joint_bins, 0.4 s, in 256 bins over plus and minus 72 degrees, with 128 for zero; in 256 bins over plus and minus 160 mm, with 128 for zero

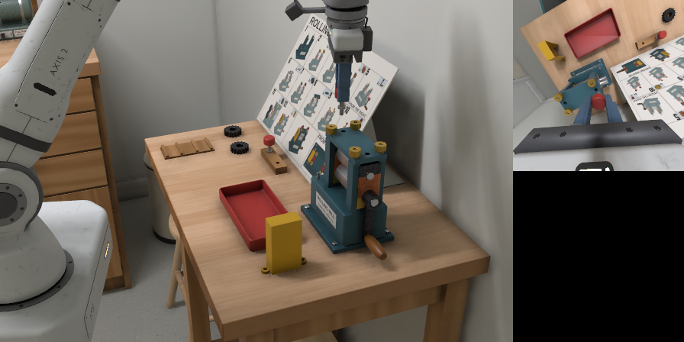R joints -24 30 80 0 70 -152, 598 245 1115, 0 1 -100, 7 100 1, 24. Torso joints 528. Base. Camera 397 -794 1551, 4 87 -49, 100 -6 -3

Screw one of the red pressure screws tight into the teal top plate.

129 129 131 128 124 126 0 128 128 128 128
